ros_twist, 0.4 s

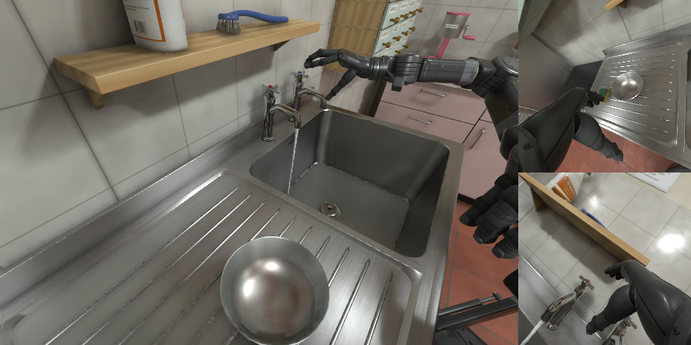R 439 -585 1112, 70 -31 -65, 62 -19 76, 96, tips 15 -12 123, 21 105 125, 4 106 125, -12 107 121, -28 104 102. L 436 -22 1185, 0 0 -100, -100 0 0, 96, tips 15 12 123, 21 -106 124, 4 -106 125, -13 -107 122, -28 -104 102. Camera 709 82 1347, -11 -76 -65, -99 13 2

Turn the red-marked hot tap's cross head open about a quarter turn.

finished: true
